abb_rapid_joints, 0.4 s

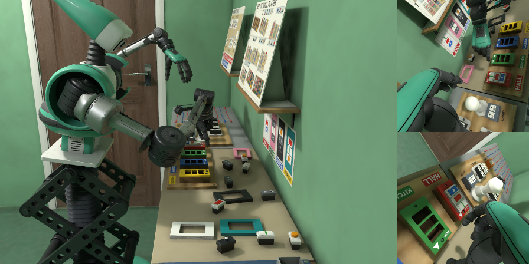R joints 70 18 -65 100 73 -72 -36, 439 110 97, 24 2 -97, -24 97 -4, 41, tips 15 9 124, 15 85 125, 7 43 74, -10 40 66, -22 39 59. L joints 100 113 -60 124 125 -82 -27, 320 369 303, 2 0 -100, -71 70 -1, 96, tips 15 12 123, 21 -106 124, 4 -106 125, -13 -107 122, -28 -104 102. Torso joints 219. Base. Camera 369 -1270 546, 3 96 -29, 100 -3 0
T_ROB_R: MoveAbsJ [69.7,18.0,-65.5,100.5,72.7,-71.6,-36.3], vmax, fine, tool0;
T_ROB_R: g_MoveTo 40.6;
T_ROB_R: Set_thumb [15.4,8.5,124.3];
T_ROB_R: Set_index [15.0,85.3,125.1];
T_ROB_R: Set_middle [6.6,43.0,73.9];
T_ROB_R: Set_ring [-9.7,40.2,65.8];
T_ROB_R: Set_little [-21.7,39.5,59.4];
T_ROB_L: MoveAbsJ [100.3,113.2,-60.4,124.1,125.2,-81.7,-27.5], vmax, fine, tool0;
T_ROB_L: g_MoveTo 96.0;
T_ROB_L: Set_thumb [15.0,12.0,123.1];
T_ROB_L: Set_index [21.1,-105.7,124.2];
T_ROB_L: Set_middle [4.0,-106.2,125.3];
T_ROB_L: Set_ring [-12.5,-106.9,121.5];
T_ROB_L: Set_little [-28.1,-104.4,102.2];
Set_torso [218.8];
Set_base [0.0,0.0,0.0];

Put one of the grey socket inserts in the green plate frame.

T_ROB_R: MoveAbsJ [64.2,27.9,-59.1,94.7,84.3,-64.8,-74.8], vmax, fine, tool0;
T_ROB_R: Set_thumb [14.5,7.9,124.3];
T_ROB_R: Set_index [15.7,85.9,125.5];
T_ROB_R: Set_middle [6.6,43.1,74.0];
T_ROB_R: Set_little [-21.5,39.5,59.5];
T_ROB_L: MoveAbsJ [100.3,113.3,-60.5,124.0,125.2,-81.7,-27.6], vmax, fine, tool0;
Set_base [0.1,0.0,0.0];
